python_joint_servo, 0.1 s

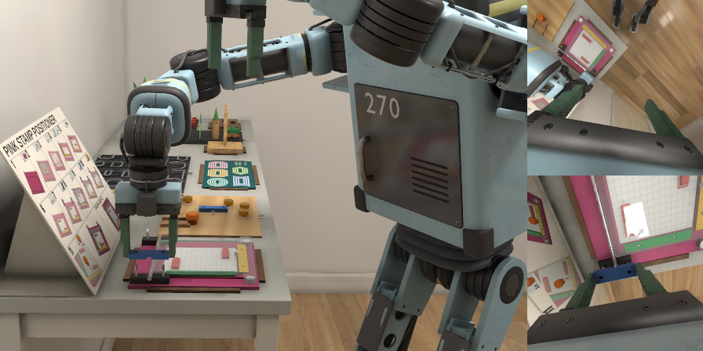R joints 89 30 -94 81 80 -77 -8, 520 -169 890, 0 1 -100, -87 49 1, 69. L joints 112 0 -68 76 95 -114 79, 430 -43 1228, 0 0 -100, 0 100 0, 110. Torso joints 499. Base. Camera 978 879 1325, -54 -81 -25, -84 55 4
right.servo_j([1.548, 0.516, -1.645, 1.409, 1.404, -1.351, -0.135])
right.gripper.move(0.069)
left.servo_j([1.951, 0.003, -1.179, 1.328, 1.651, -1.989, 1.374])
left.gripper.move(0.110)
torso.move(0.499)
base.move(0.000, 0.000, 0.000)

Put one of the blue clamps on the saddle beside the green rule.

right.servo_j([1.542, 0.514, -1.647, 1.405, 1.398, -1.343, -0.135])
right.gripper.move(0.065)
